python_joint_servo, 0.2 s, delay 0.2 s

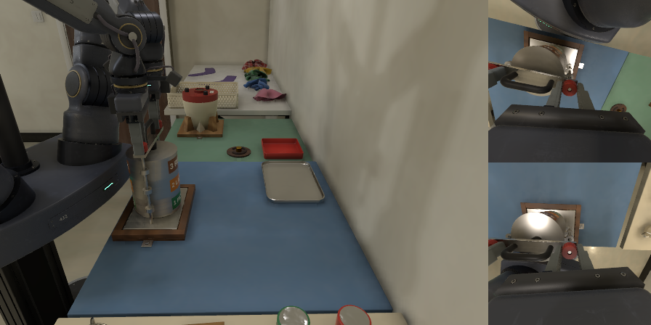R joints -57 30 -8 109 -11 56 29, 301 47 229, 0 0 -100, 45 -89 0, 29. L joints -14 -7 5 136 -21 59 -122, 251 187 232, 0 0 -100, -45 89 0, 28. Torso joints 491. Base. Camera 704 -469 502, -27 85 -45, 95 31 1
right.servo_j([-0.988, 0.525, -0.147, 1.910, -0.188, 0.985, 0.507])
right.gripper.move(0.029)
left.servo_j([-0.252, -0.124, 0.082, 2.374, -0.373, 1.037, -2.125])
left.gripper.move(0.028)
torso.move(0.491)
base.move(0.000, 0.000, 0.000)

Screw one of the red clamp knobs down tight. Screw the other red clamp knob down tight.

right.servo_j([-0.985, 0.520, -0.144, 1.905, -0.189, 0.997, 0.499])
right.gripper.move(0.044)
left.servo_j([-0.256, -0.118, 0.091, 2.366, -0.376, 1.048, -2.113])
left.gripper.move(0.043)
